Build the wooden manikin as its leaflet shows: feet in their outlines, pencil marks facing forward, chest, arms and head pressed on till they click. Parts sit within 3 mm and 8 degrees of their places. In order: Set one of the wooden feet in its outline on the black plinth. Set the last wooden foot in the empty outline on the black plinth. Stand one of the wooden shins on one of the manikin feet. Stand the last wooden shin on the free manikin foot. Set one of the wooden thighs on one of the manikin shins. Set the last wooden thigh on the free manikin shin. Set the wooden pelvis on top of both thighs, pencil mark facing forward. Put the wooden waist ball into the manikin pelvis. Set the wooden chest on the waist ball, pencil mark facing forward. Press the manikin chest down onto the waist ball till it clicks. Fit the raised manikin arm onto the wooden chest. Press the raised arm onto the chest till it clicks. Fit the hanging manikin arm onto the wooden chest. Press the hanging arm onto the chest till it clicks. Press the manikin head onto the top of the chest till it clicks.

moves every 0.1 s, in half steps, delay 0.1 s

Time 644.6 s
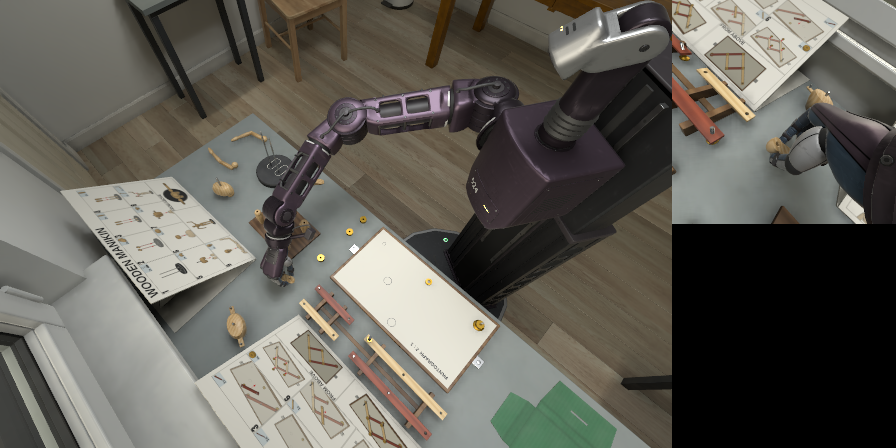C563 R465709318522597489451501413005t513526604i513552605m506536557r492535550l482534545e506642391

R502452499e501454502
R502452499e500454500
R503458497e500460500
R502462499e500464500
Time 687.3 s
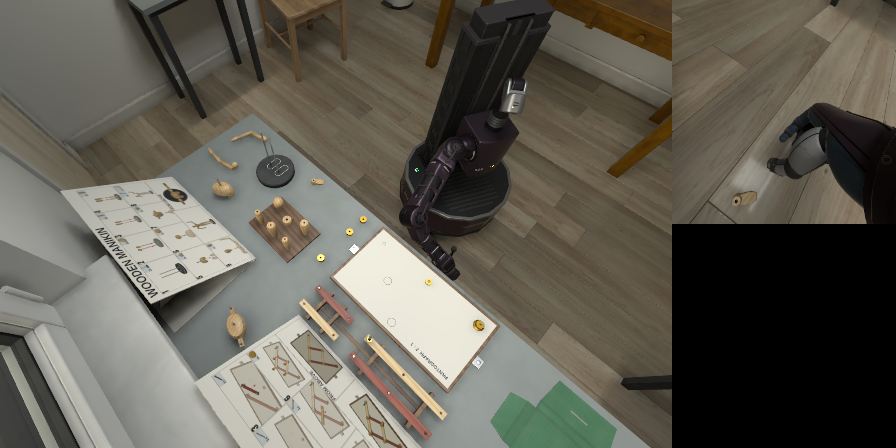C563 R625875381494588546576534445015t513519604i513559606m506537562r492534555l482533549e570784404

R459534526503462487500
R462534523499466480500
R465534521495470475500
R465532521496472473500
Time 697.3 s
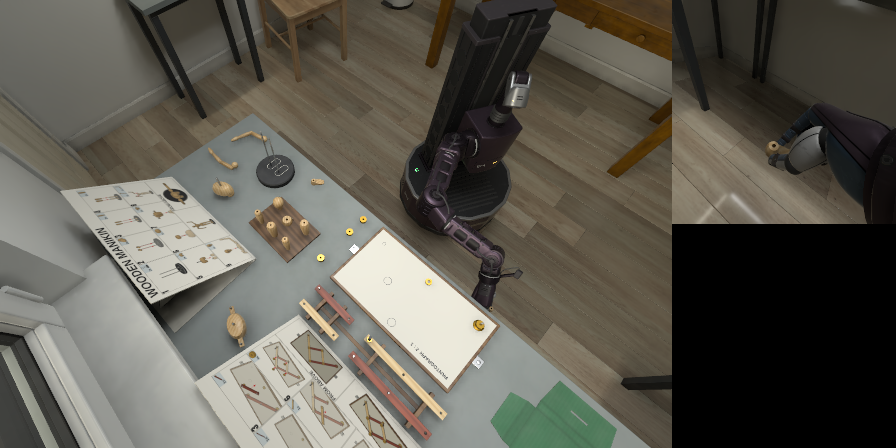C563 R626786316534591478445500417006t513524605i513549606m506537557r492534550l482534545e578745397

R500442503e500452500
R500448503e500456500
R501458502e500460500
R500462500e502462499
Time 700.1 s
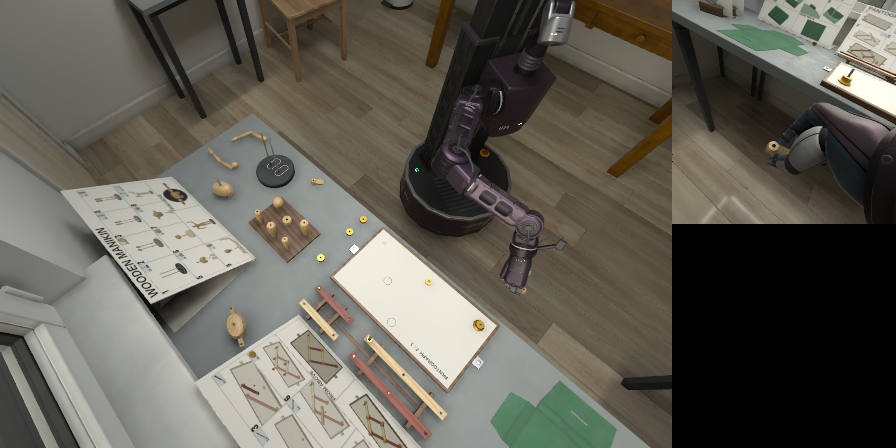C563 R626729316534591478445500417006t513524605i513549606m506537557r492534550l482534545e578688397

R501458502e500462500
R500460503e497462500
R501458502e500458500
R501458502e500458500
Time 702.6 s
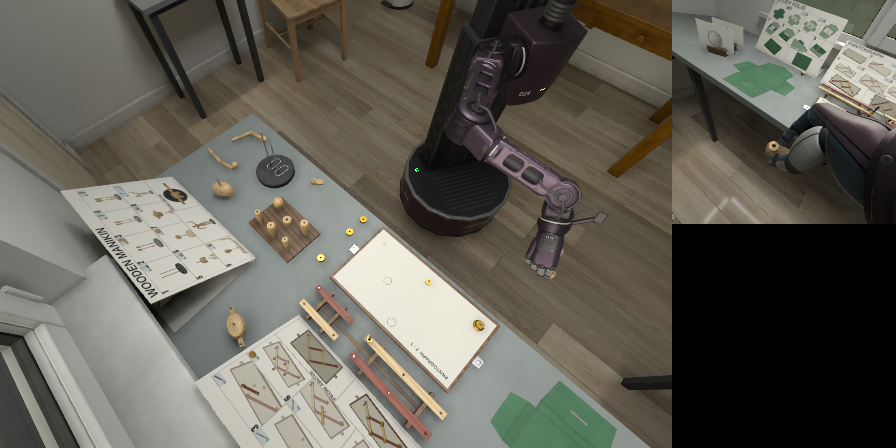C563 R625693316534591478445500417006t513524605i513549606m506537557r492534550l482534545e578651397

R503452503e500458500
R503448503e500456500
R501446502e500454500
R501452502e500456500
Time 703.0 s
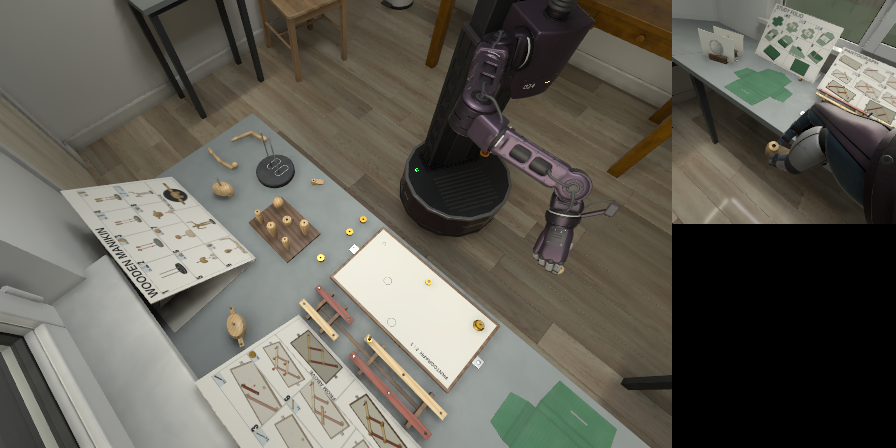C563 R626684316534591478445500417006t513524605i513549606m506537557r492534550l482534545e578643397

R501456502e500458500
R503460503e500460500
R500458503e500460500
R500460503e497462500
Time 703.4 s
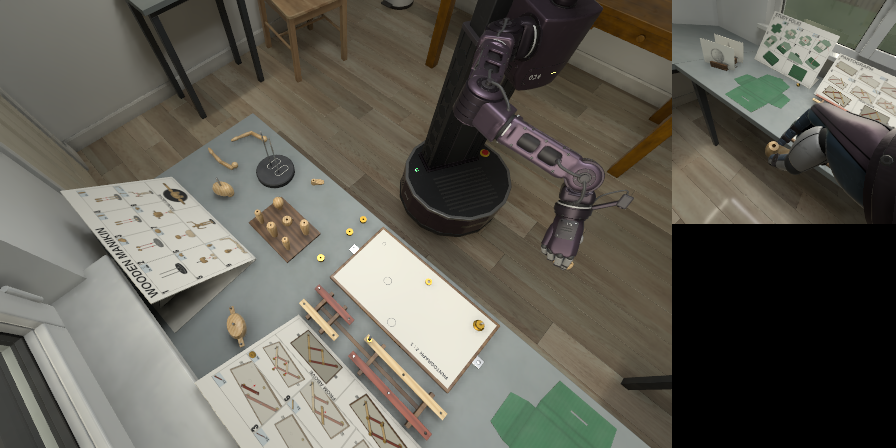C563 R626676316534591478445500417006t513524605i513549606m506537557r492534550l482534545e578635397

R500458503e499462498
R503456503e500456500
R503458503e500458500
R503456503e500460500
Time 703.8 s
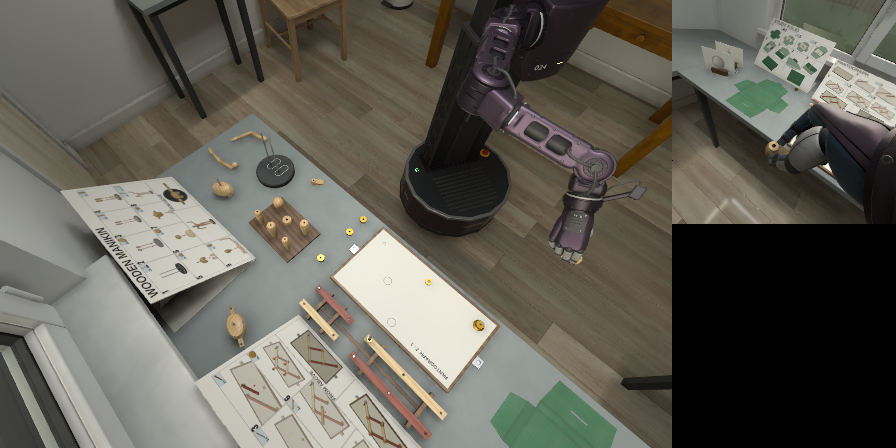C563 R626666316534591478445500417006t513524605i513549606m506537557r492534550l482534545e578625397

R501458502e500462500
R501460502e500462500
R501462502e500462500
R501468502e499466498
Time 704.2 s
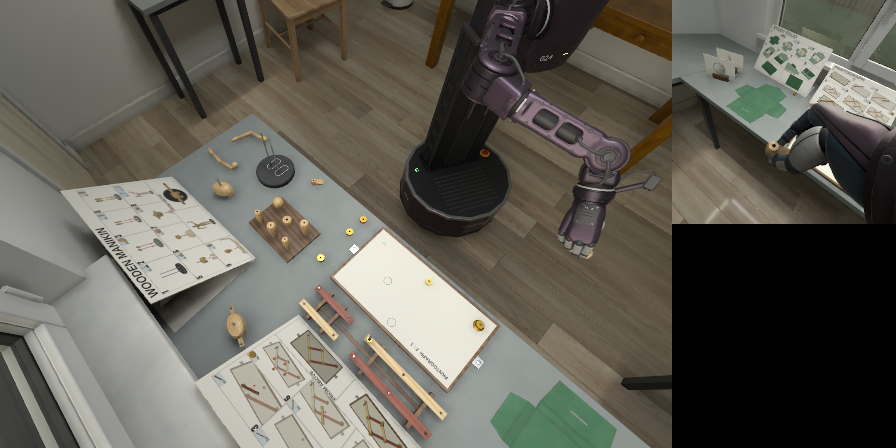C563 R626659316534591478445500417006t513524605i513549606m506537557r492534550l482534545e578617397

R500478503e499474498
hold
hold
R503498503
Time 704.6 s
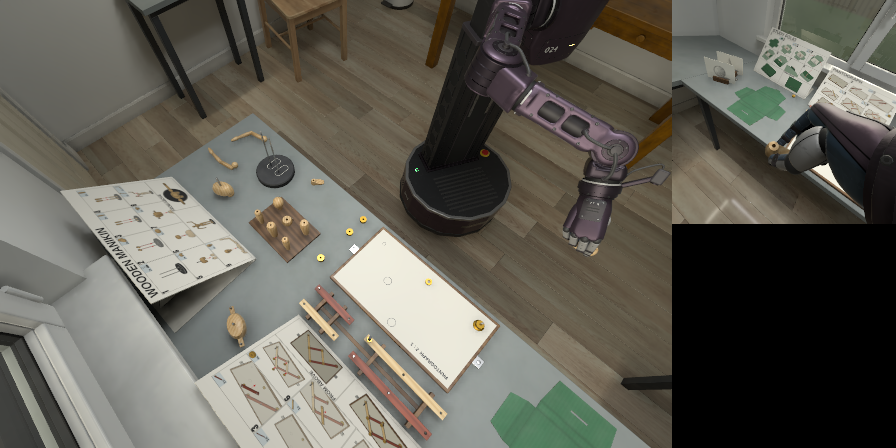C563 R625656316534591478445500417006t513524605i513549606m506537557r492534550l482534545e578614397

hold
hold
hold
R501498502 B502501497
B505502492
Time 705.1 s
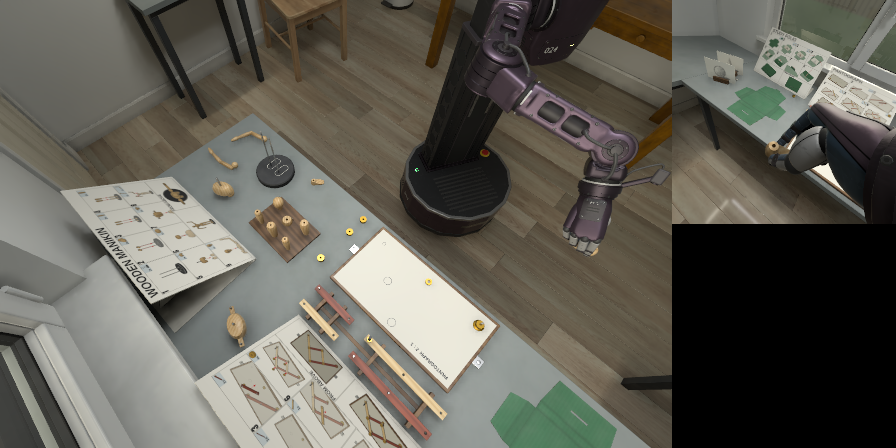C563 R626656316534591478445500417006t513524605i513549606m506537557r492534550l482534545e578614397

B509504485
B513506479
B517508473
B521509467
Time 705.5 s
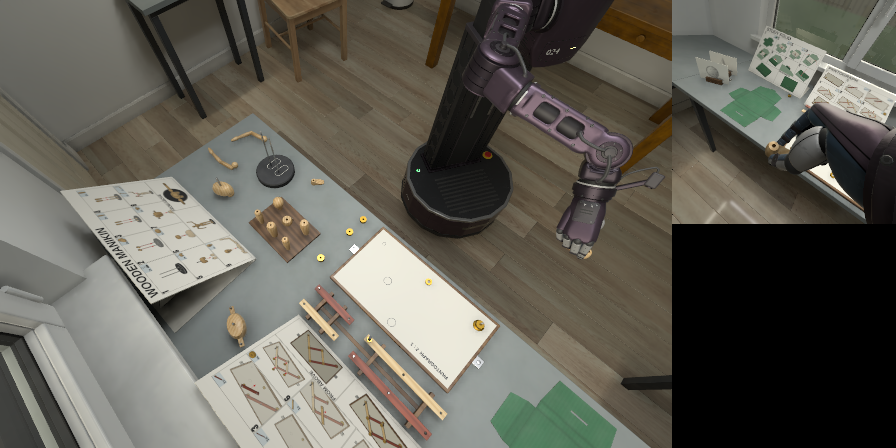C563 R621656314534591476442500419006t513524605i513549606m506537557r492534550l482534545e577614397

B524510461
B527512455
B531514449
B535515444
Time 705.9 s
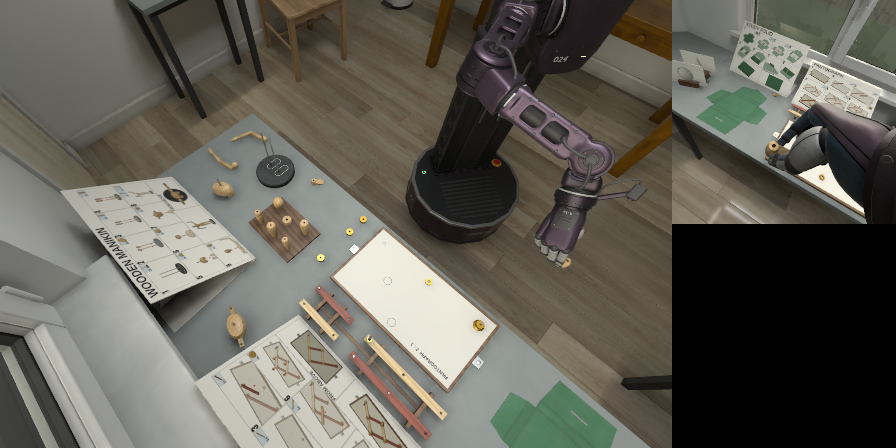C563 R605656309530591472432500427006t513524605i513549606m506537557r492534550l482534545e572614396

B537515441
B540516436
B543517431
B545518428
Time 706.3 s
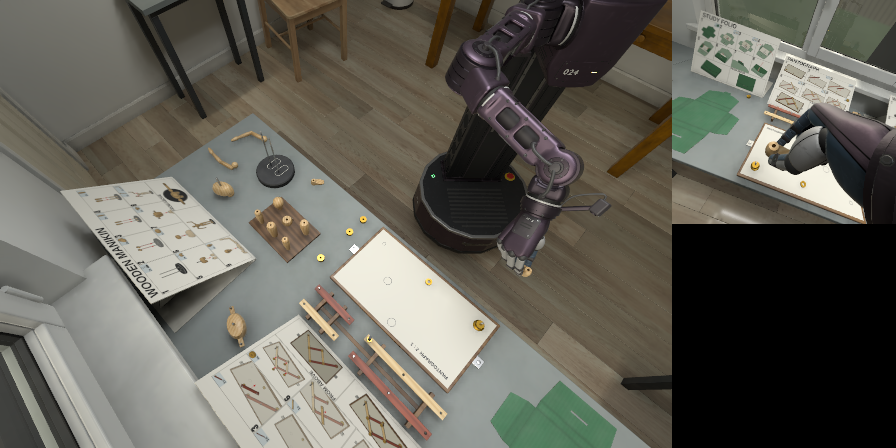C563 R586656305526591468421500438006t513524605i513549606m506537557r492534550l482534545e567614397

B548519423
B550520420
B551520419
B553521416
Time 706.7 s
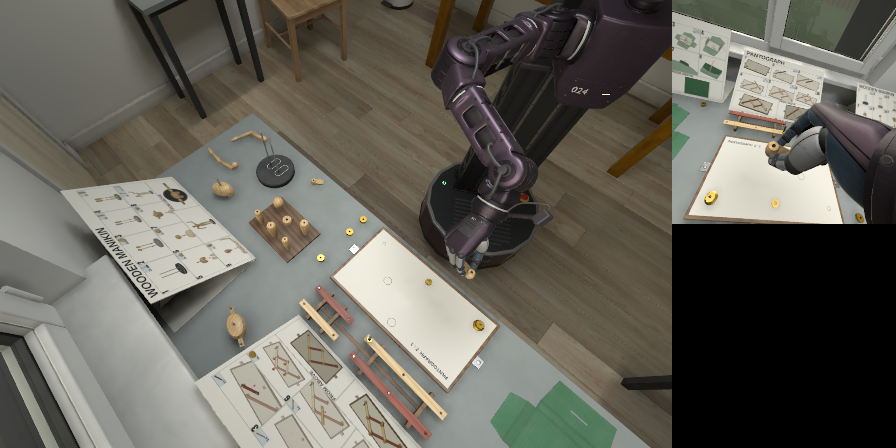C563 R555656306517591463408500460006t513524605i513549606m506537557r492534550l482534545e559614400

B554521414
B555521412
B554521413
B556522411
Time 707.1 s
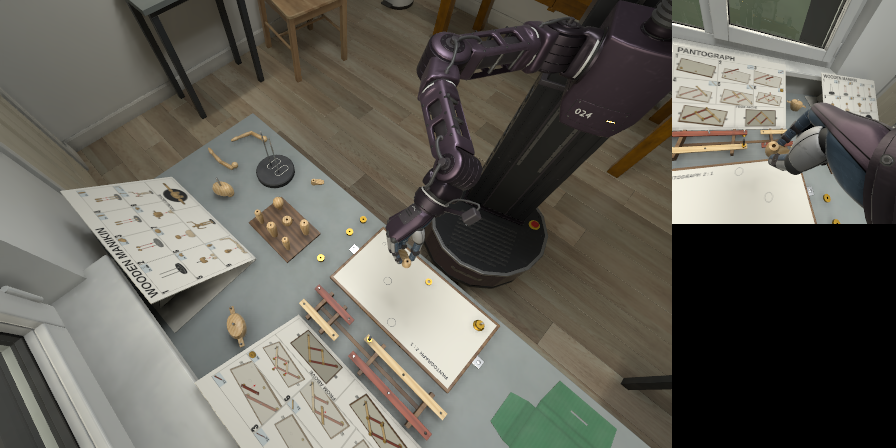C563 R525656314507591460401500484006t513524605i513549606m506537557r492534550l482534545e551614404

B556521412
B555521413
B554521413
B553521414
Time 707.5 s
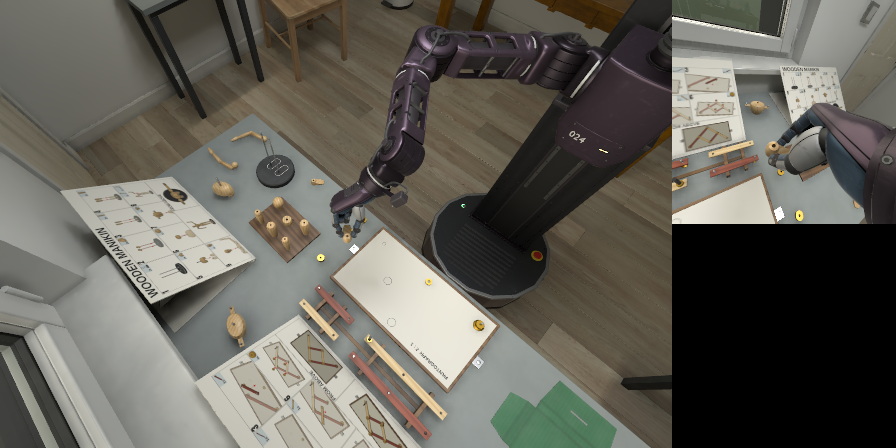C563 R500656328498591459400500507006t513524605i513549606m506537557r492534550l482534545e547614409

B552520417
B552520418
B550520420
B547519424
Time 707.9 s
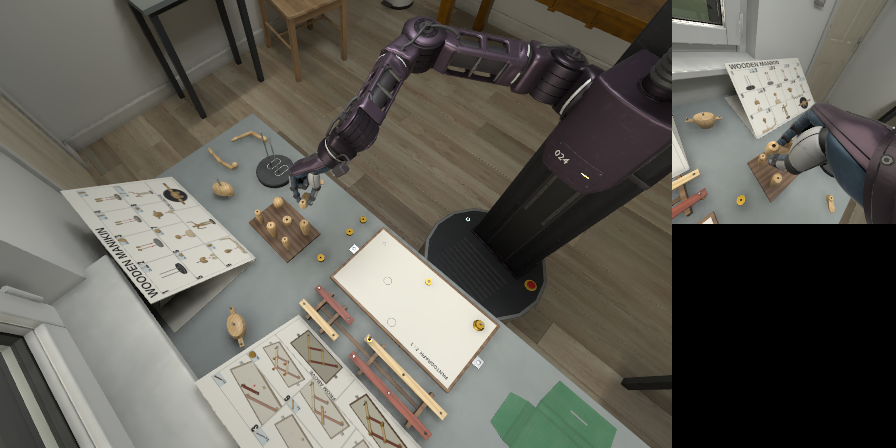C563 R477656349488591461405500531006t513524605i513549606m506537557r492534550l482534545e543614416

B545518427
B543517432
B541517435
B537515440
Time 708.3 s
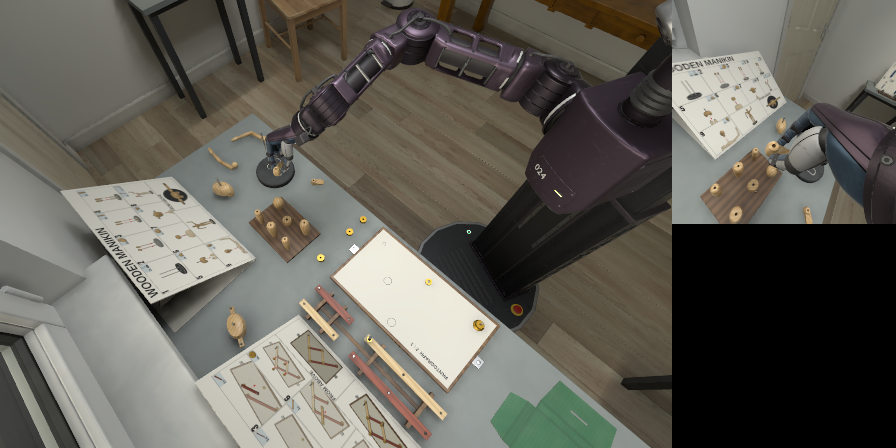C563 R461656375479591465415500553006t513524605i513549606m506537557r492534550l482534545e540614425

B534514444
B530513451
B527512456
B524511461
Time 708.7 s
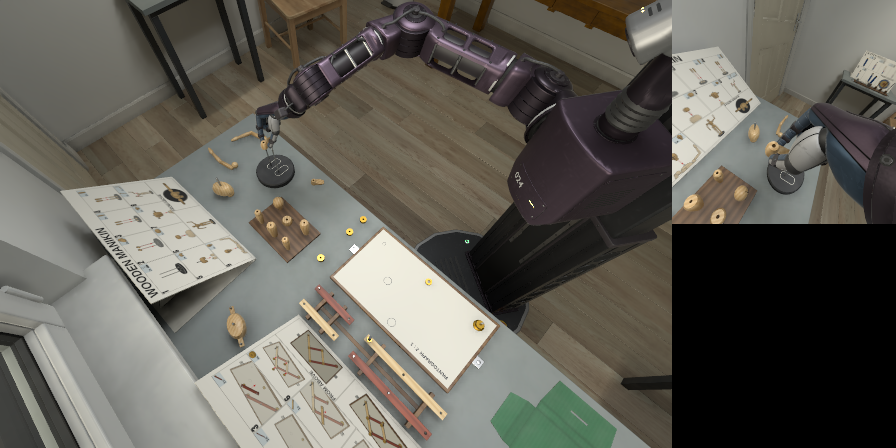C563 R453656393474591469424501565006t513524605i513549606m506537557r492534550l482534545e540614430

B521509466
B517507473
B513506479
B509504486
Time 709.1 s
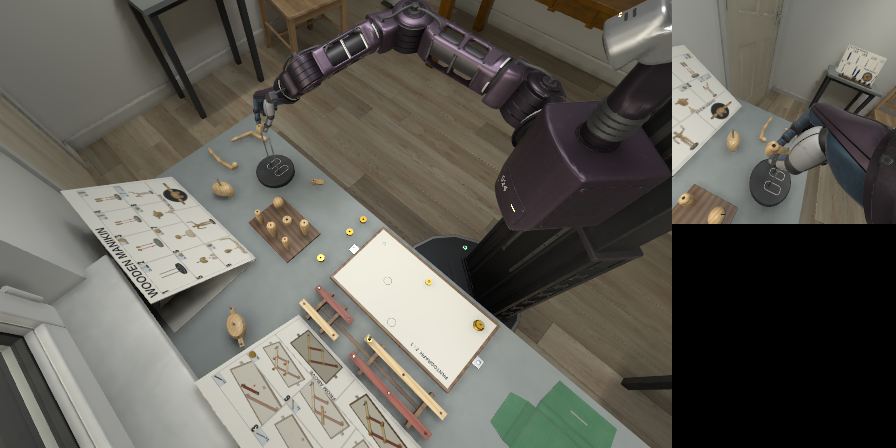C563 R450656403471591471430500572006t513524605i513549606m506537557r492534550l482534545e540614432

B505503492
hold
hold
hold
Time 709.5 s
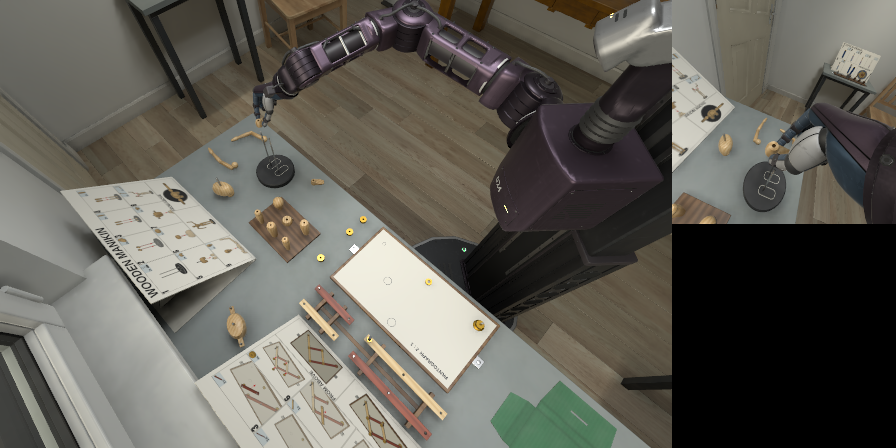C563 R450656407470591472432500574006t513524605i513549606m506537557r492534550l482534545e540614433

hold
hold
R507516505
R512534511502500499500
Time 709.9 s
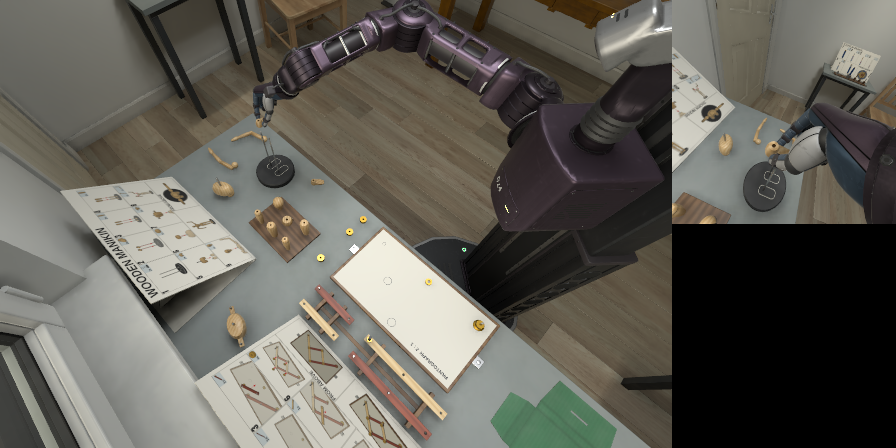C563 R450656407470591472432500574006t513524605i513549606m506537557r492534550l482534545e540614433

R514548517502502499500
R513550515
R510546510
R505536503
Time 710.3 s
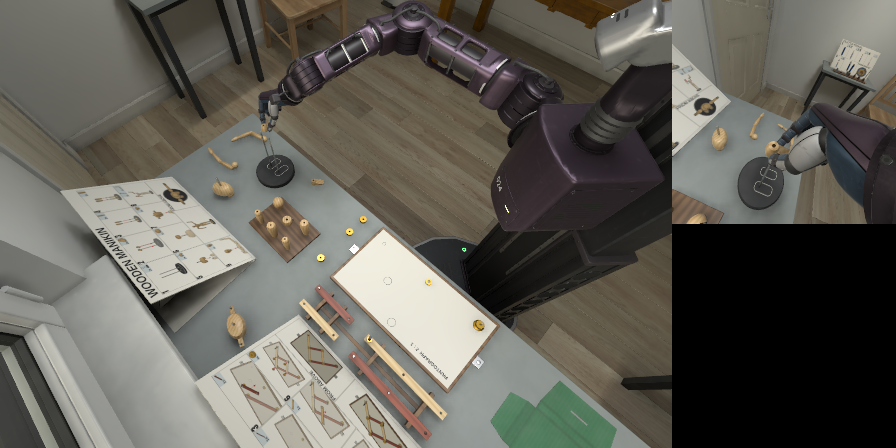C563 R452665410471592473433500574006t513524605i513549606m506537557r492534550l482534545e541618435

R503520497
R502506499502500499500
hold
hold
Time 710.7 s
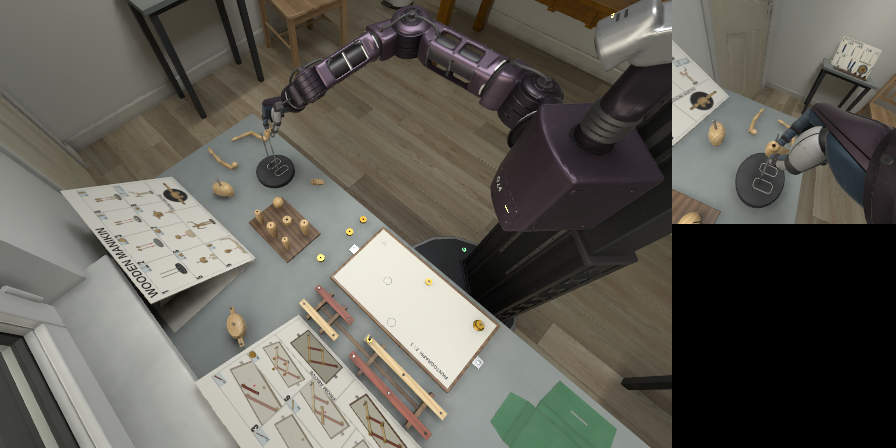C563 R452670410471592473433500574006t513524605i513549606m506537557r492534550l482534545e541620436

hold
hold
R502498496
R503498495
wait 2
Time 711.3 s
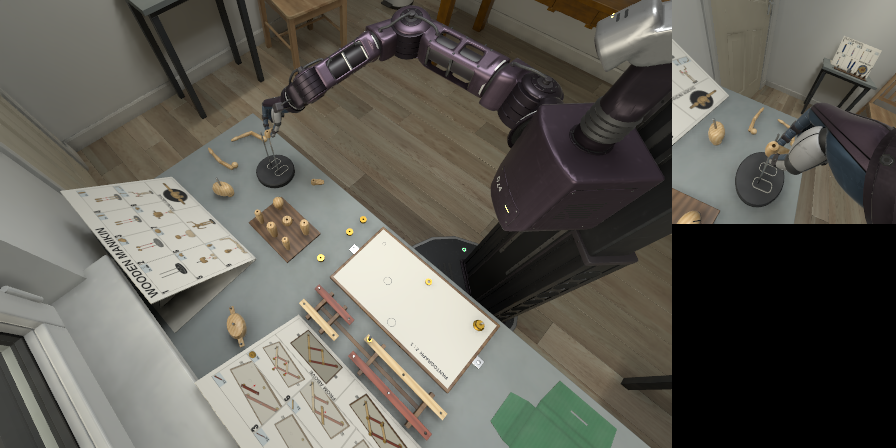C563 R452670410471592473433500574006t513524605i513549606m506537557r492534550l482534545e541620435

hold
R503500500500500503500
R503504500
R503508500498500504500
R502510499
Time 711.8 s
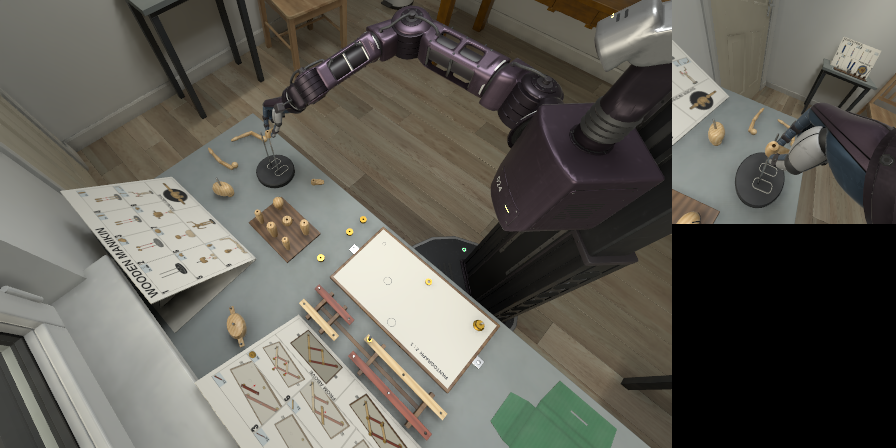C563 R453671410470592473433500574006t513524605i513549606m506537557r492534550l482534545e541620436

R502510499
R502508499
R502506499
R502504499
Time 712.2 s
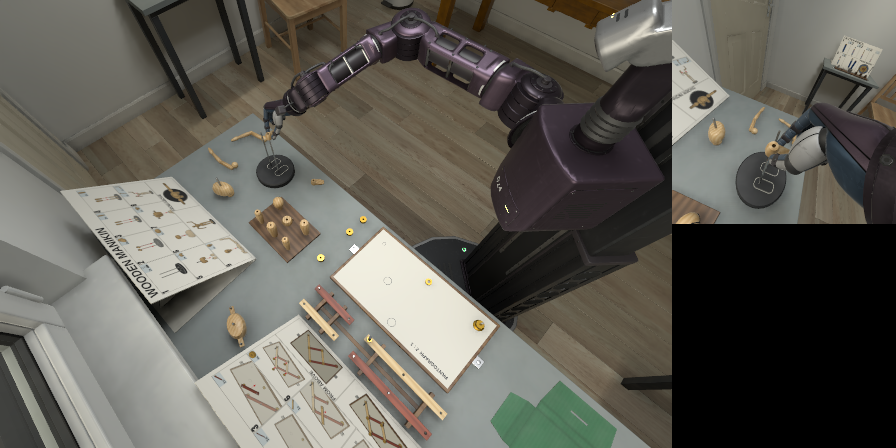C563 R452673410469591472433500574006t513524605i513549606m506537557r492534550l482534545e542622436

hold
hold
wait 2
R503502497
hold
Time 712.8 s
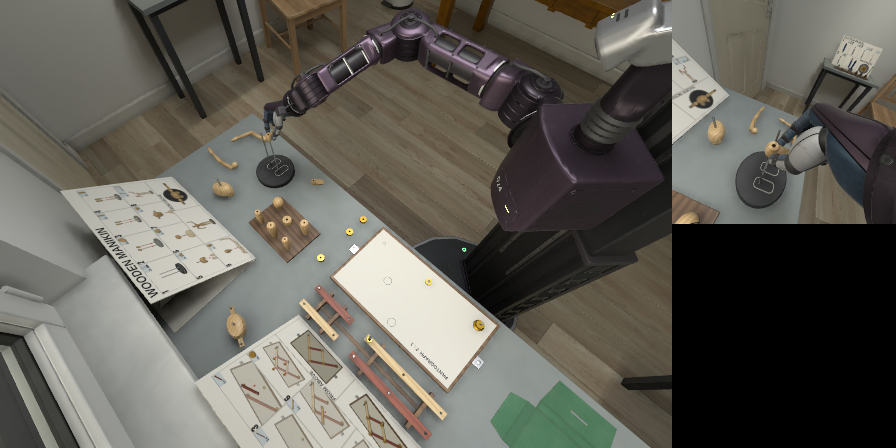C563 R452673410469591472433500574006t513524605i513549606m506537557r492534550l482534545e542622436

R502504499
R502502499
hold
hold
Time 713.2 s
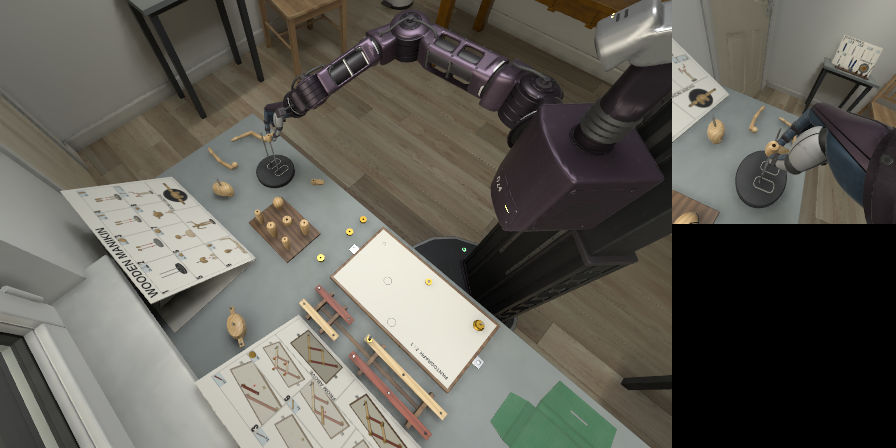C563 R452674410469591472433500574006t513524605i513549606m506537557r492534550l482534545e541622436

hold
hold
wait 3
R503520497e499504498
R503542497e492512494
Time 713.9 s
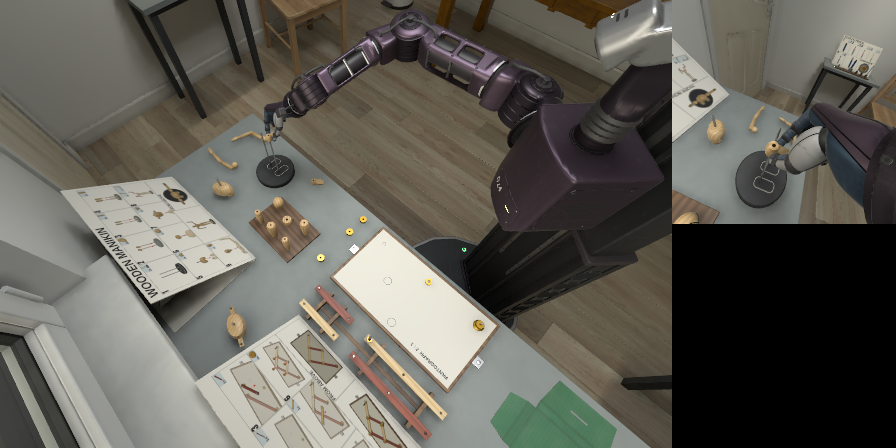C563 R452674410469591472433500574006t513524605i513549606m506537557r492534550l482534545e542622436

R502562499502498499500
R502572499
R503578497503498500500
R503580497
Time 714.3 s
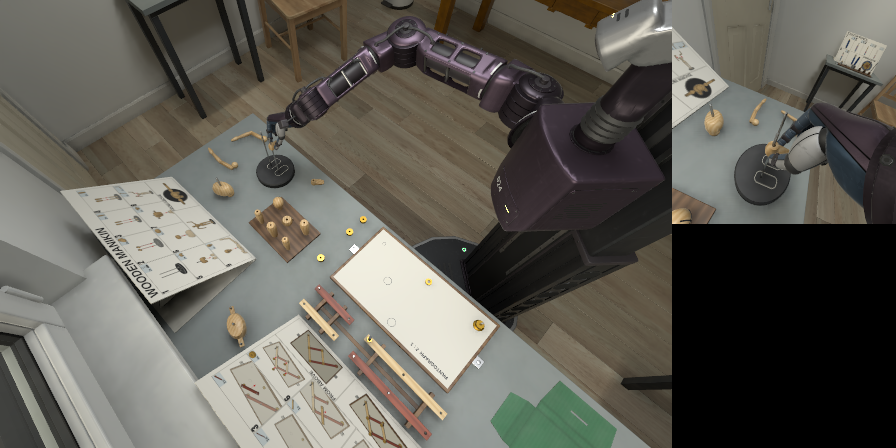C563 R452685410470591473432500574006t514524605i513549606m506537557r492534550l482534545e540627435

R502578496
R502578499502500499500e488538479
R502572499e491534479
R502564499t500508498e491534479
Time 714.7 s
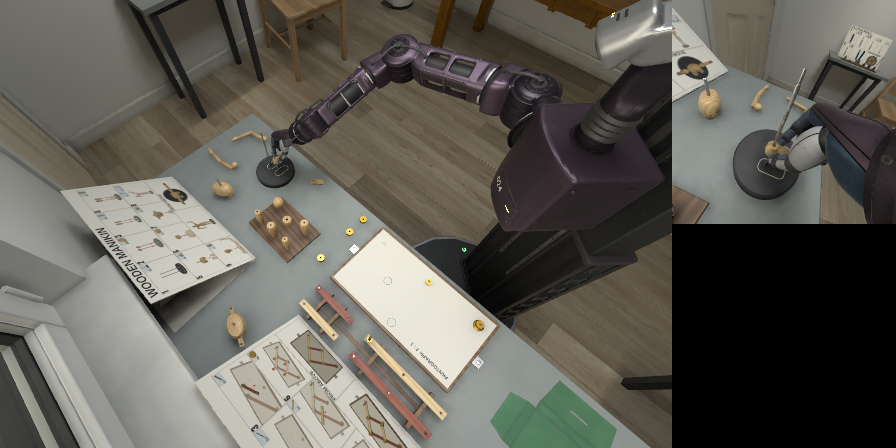C563 R452701410470592473432499573006t514525605i513549606m506537557r492534550l482534545e538635431

R503550497
R503536497t500507498i501493498
R502518499l500500501
R502504499502498499500r500500501
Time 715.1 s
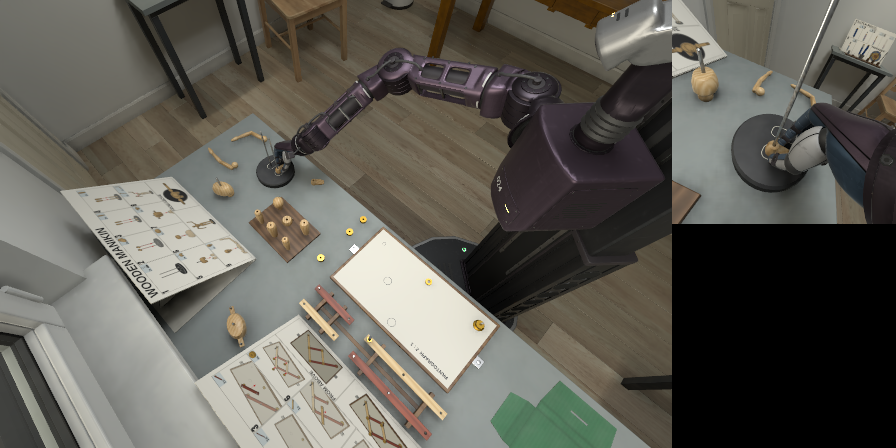C563 R452712410470592474432499573005t514525605i513550606m506537557r492534550l482534545e537641428

R502498499
hold
hold
Rt500503499i501496499
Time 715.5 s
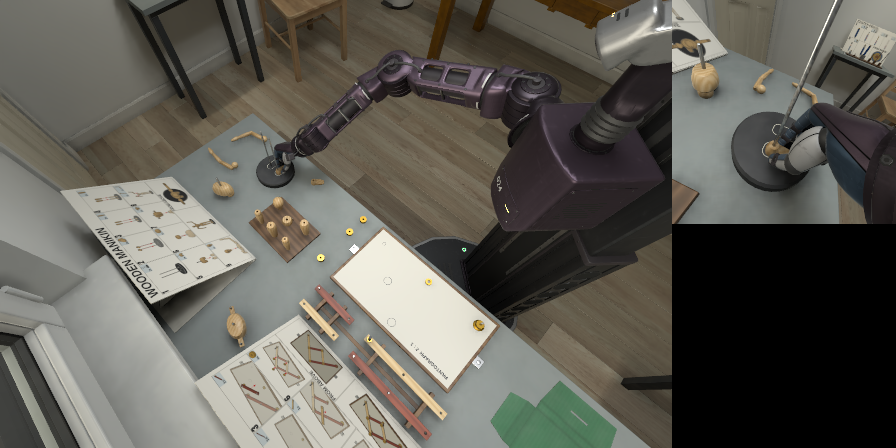C563 R452713410471592474431499573005t514525605i513550606m506537557r492534551l482534546e537641427

Rt500500501i500499500
Rt500498500i500502500
Rt500496500i499504500
R502498499
Rt500498500i499504500
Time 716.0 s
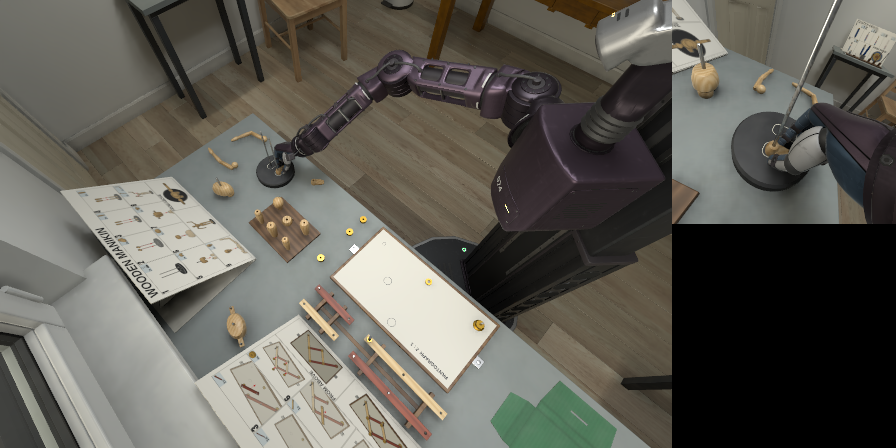C563 R452713410471592474431499573009t514523605i513552606m506537557r492534551l482534546e537641427

Rt500502500i500505500m500500501
hold
Ri500501499m500500501r500500501l500500501
Rt500502499i500499499m500500502r500500502
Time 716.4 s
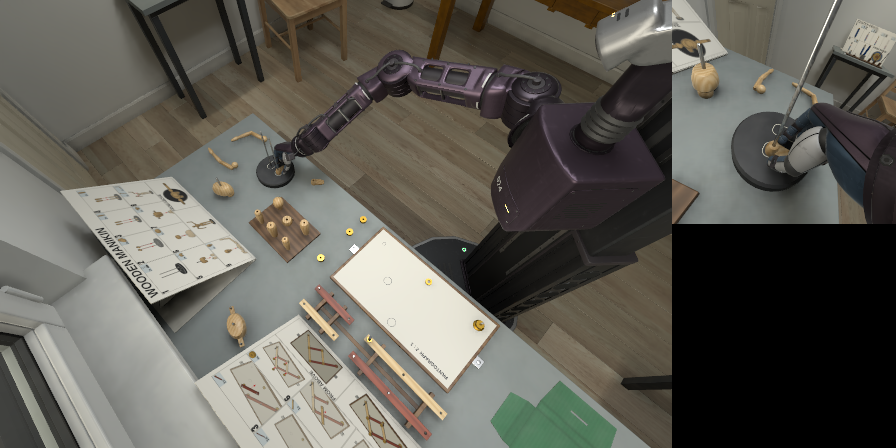C563 R452713410471592474431499573011t514523605i513557606m506537558r492534551l482534546e537641427

Rt499501499i500498499r500499503l500500501
Rt499501500l500500501
R506490501i500499500m499500502l500500501
R509472505i500499500r500500502l501499503
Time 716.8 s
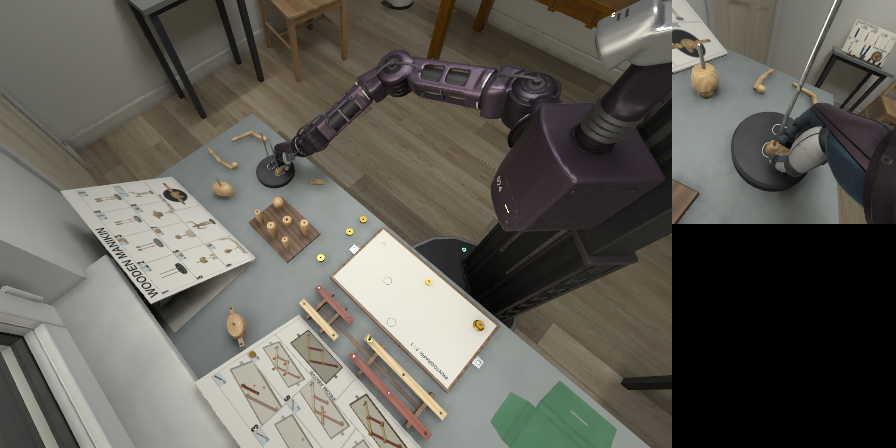C563 R452713410471592474431499573009t513524605i513555605m506537559r492533554l482534548e537641428

R524464504500508500500
R546470496503518497500m500500502
R563486485505526493500e514484520
R570498479505530491500e505490509
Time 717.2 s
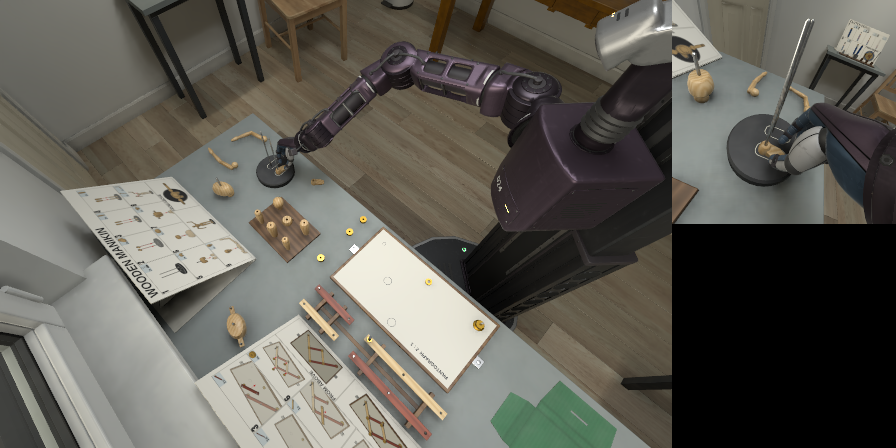C563 R457708411470592476435499576009t513524605i513555605m505537561r492533556l483533550e539638432

R575508475504534489500e501500502
R577512474504536489500e496504495
R577512474505536491500e490500488
R575512472505536491500e479486478
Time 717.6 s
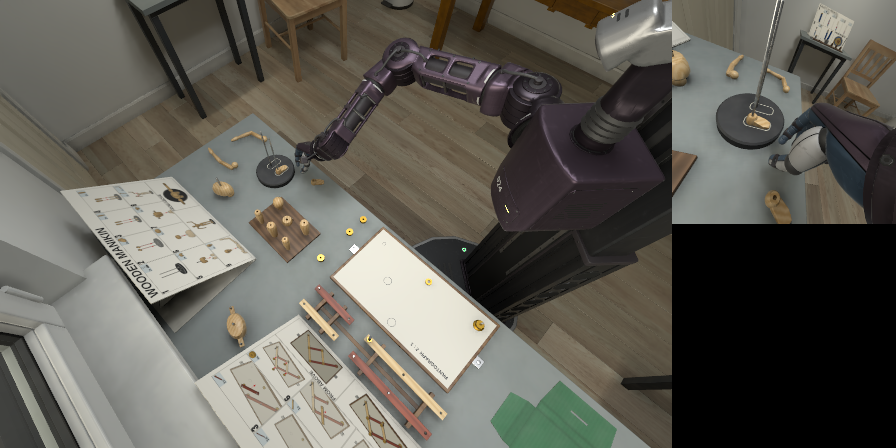C563 R471709407472595485454500589008t513524605i513555605m505537562r492534556l483533550e540637433

R568512473504534489500e469470466
R558510476504528489500e463456455
R541506484504520492500e470458463
R523502494e485476479
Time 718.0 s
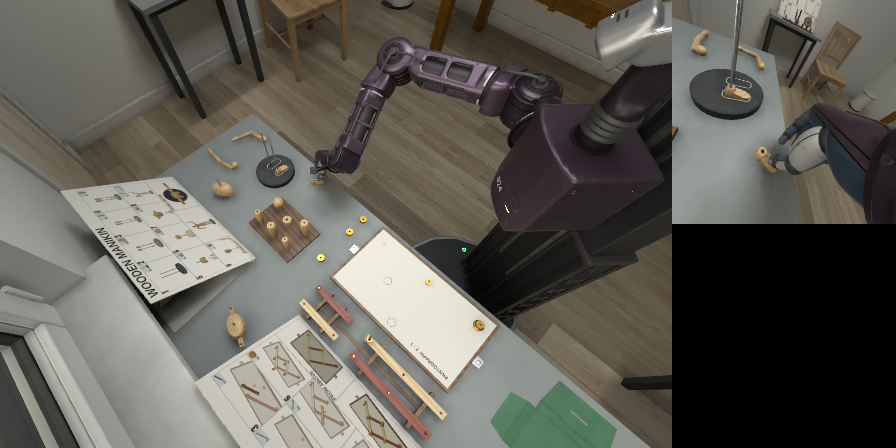C563 R484711403475597494474500597008t513524605i513555605m505537562r492534556l483533550e535632427

R509502498502504499500
hold
hold
R502498499
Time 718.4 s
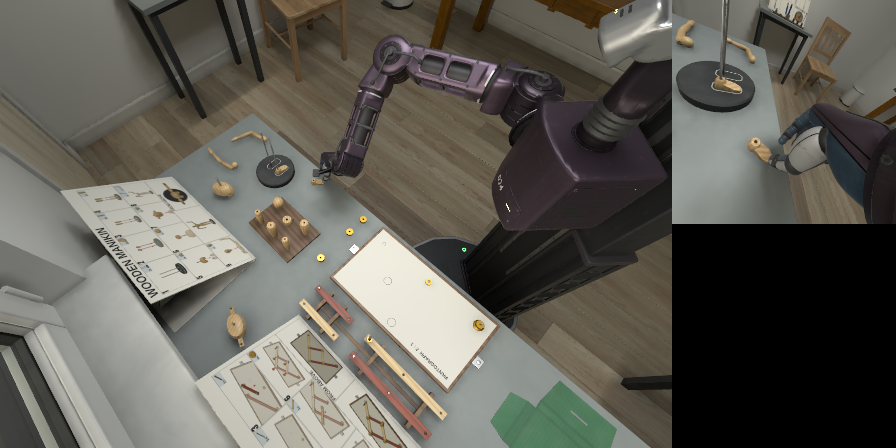C563 R487712402476597496479499598008t513524605i513555605m505537562r492534556l483533550e533630425

hold
R493500498t500495500i500505500
R478504492
R470512491499498498500i500504500
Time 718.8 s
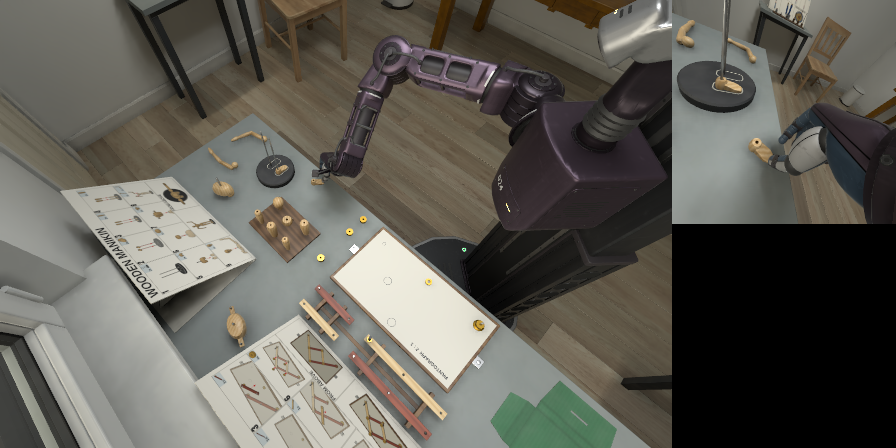C563 R486712402476597496479499598012t513522605i513557605m505537562r492534556l483533550e533630424

R472520492
R482524494
R492524496
R499518498
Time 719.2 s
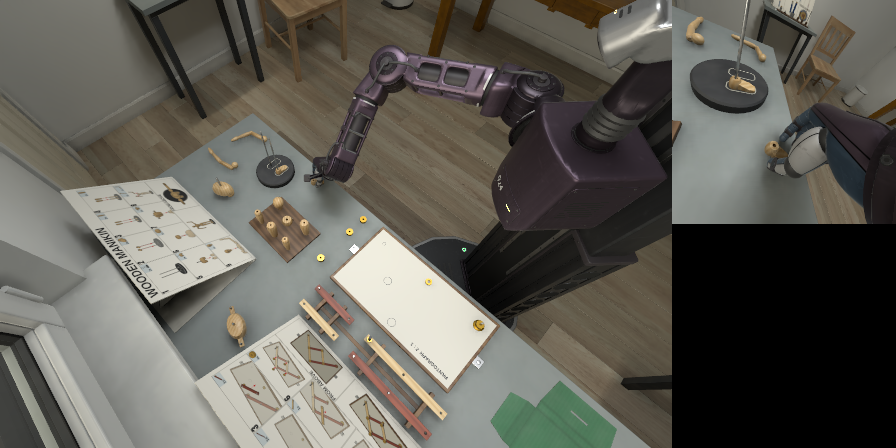C563 R481716401477597495478500598016t513519605i513559605m505537562r492534556l483533550e531633421

hold
hold
Rt500508500i500495500
hold
Ri500495500
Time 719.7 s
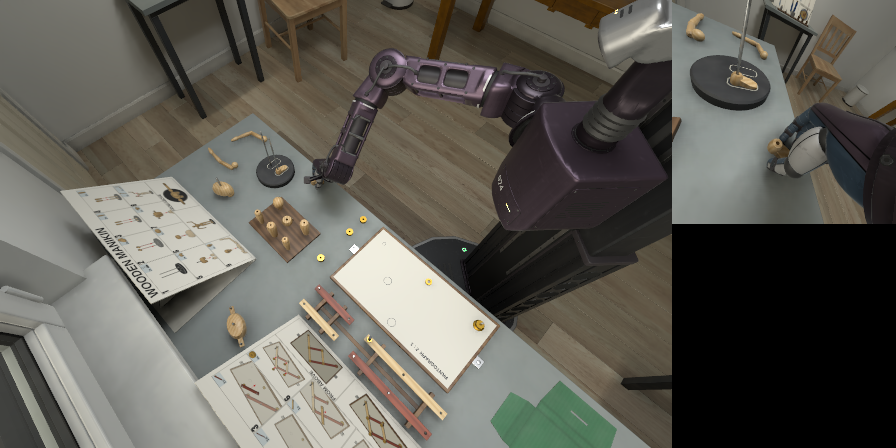C563 R481718401477597495478500597015t513520605i513558605m505537562r492534556l483533550e531634420

Rt500507499i500495500
Rt500507499i500495500
Ri500495500
Rt500505498i501496498r500500499l500500499
